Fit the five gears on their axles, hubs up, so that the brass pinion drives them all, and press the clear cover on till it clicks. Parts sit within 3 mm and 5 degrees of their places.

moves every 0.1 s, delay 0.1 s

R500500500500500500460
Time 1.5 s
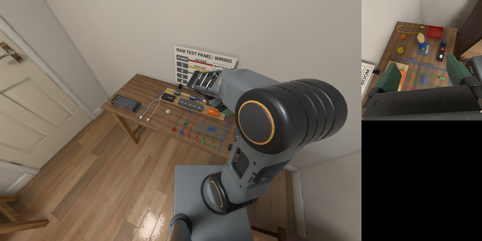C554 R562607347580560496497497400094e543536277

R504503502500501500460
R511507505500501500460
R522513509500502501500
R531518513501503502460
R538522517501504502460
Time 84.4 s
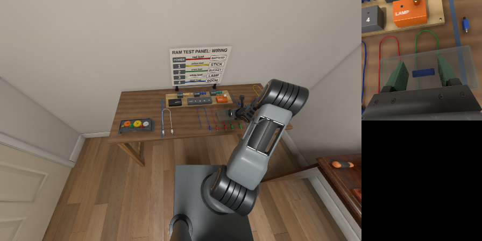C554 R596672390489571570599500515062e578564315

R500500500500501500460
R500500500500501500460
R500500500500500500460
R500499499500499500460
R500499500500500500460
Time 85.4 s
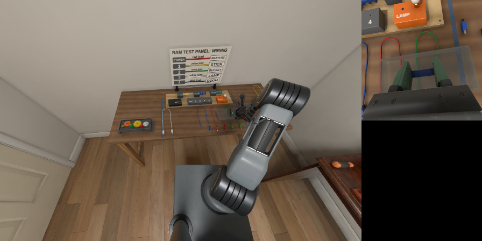C554 R596669390490571570599500515043e578563314

R493456498
R479457497499500500500
R463468495497501501500
R451484493493502501500
R446495491491503501500
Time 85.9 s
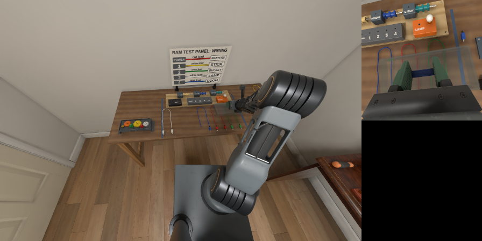C554 R585650388490573568599501513043e568550304

R444500491492502501500
R443501491494501500500
R443501491495500499500
R443501491496499499500
R444501491497499498500
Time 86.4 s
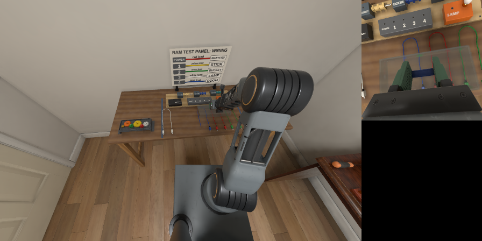C554 R556650383493581558599501510043e554545299

R444501491497499498500
R443501491497498498500
R443501491498498498500
R444501492499499498500
R444500492500499498500
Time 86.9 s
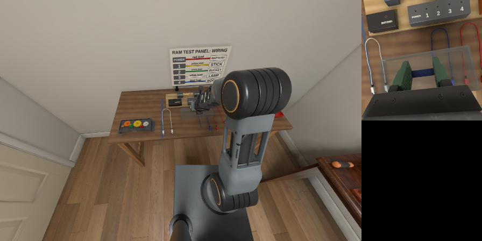C554 R527650378495584555599497512043e542543297

R444500492501499498500
R443499492502499499500
R443499492503499499500
R444500492503500499500
R444500492503501500500
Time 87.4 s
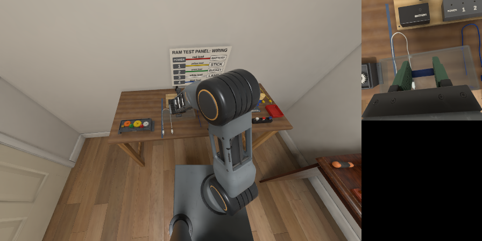C554 R497650374498582557599493513043e529545296

R443499493504501501500
R443498493505502501500
R444499493505503502500
R444499492505504503500
R444499493506504504500
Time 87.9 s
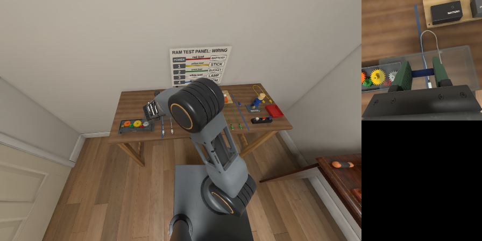C554 R468650370499577564599494508043e514551296

R444500493507505505500
R446502493506504505500
R448505493504500503500
R452508493502496501500
R460510494500494500500
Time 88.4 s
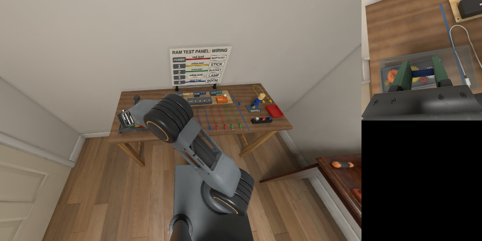C554 R439651366498571571600500503043e498562294

R469509495500495500500
R480506497500496501500
R488504498
R495501500
hold
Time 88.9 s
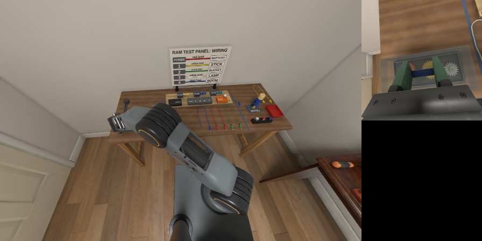C554 R427655364493571570600500510043e491570294

hold
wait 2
R500503501500500499500
R501506503499500498500
R500509503499499497500
R499509502498499498500
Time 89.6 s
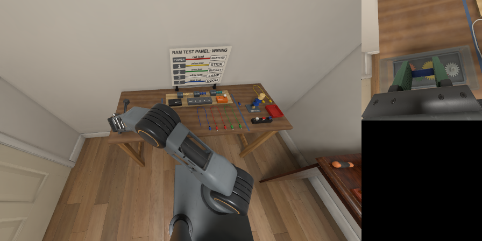C554 R427656364494571570600499510043e490571295

R499509501
R500508501
R500507500
R500505499
R501502499
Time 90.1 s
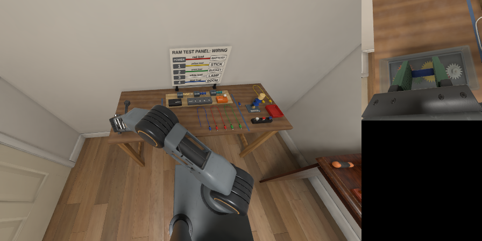C554 R427661365495573569599497510043e489574296

R502501498
R503501498
R503501498
R502501498501500500500
R502501498502500500500
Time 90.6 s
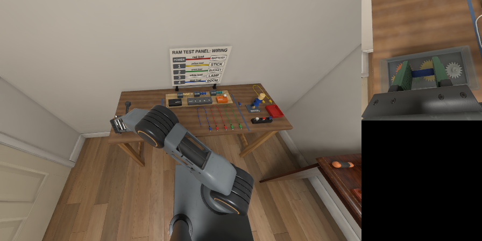C554 R428662364495572569599498510043e489574296

R501502499502500500500
R501503499501500500500
R500504500
R500503501
hold
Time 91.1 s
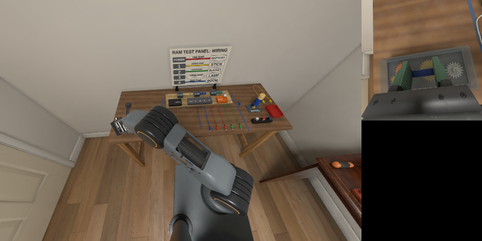C554 R428663364494570571599498510043e488574296

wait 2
R500504500
R500506500
R500509500
R500511500
R500512501
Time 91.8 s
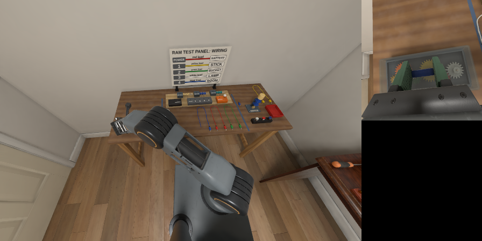C554 R427663364494570571599499510043e488575296

R500512500
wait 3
R500507500
R500502500
R500500500
R500499500
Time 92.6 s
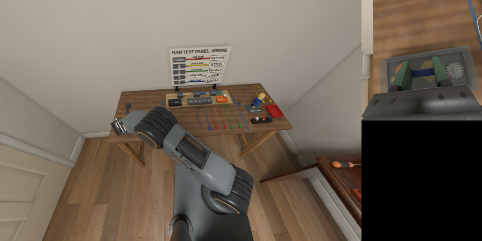C554 R427663364494570571599499510043e488575296

hold
hold
hold
R500498500
hold
hold
hold
hold
R500500500500500500500
hold
hold
hold
R500500500500500500520
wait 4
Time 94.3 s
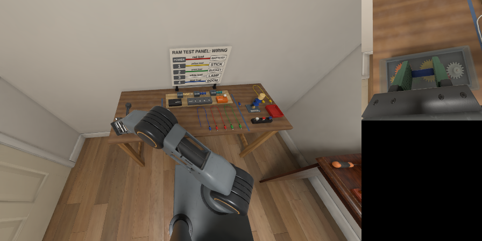C554 R427663364494570571599499510045e488574296

hold
hold
hold
R501497500
R501490500
R500481499
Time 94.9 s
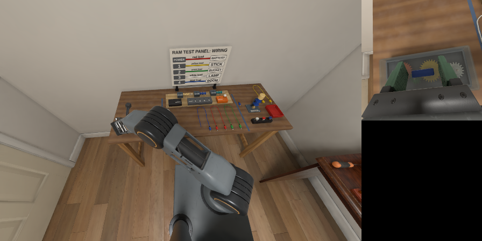C554 R428663364494570571599499510063e488574296

R500470497
R501463492
R502462483
R502466477
R502473477
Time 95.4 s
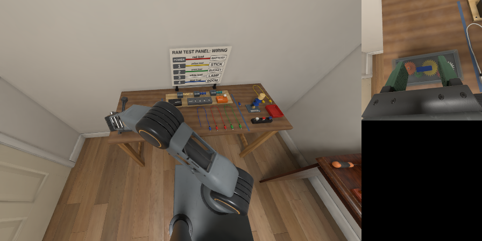C554 R428648361494570571599499510063e493565291

R502480482
R501487487
R501492492
hold
hold
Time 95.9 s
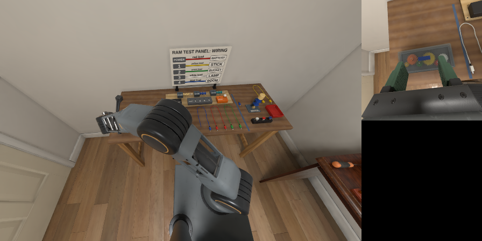C554 R429638352494570571599499510063e497558286

hold
hold
hold
hold
hold
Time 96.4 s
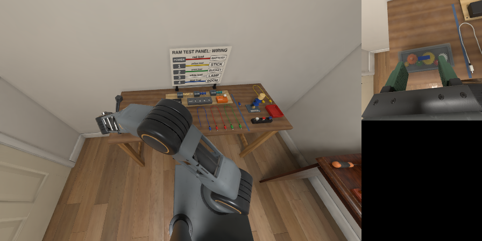C554 R429638352494570571599499510063e497557285

hold
hold
hold
hold
hold
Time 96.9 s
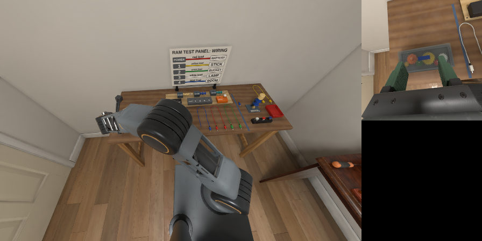C554 R429638352494570571599499510063e497558285

done
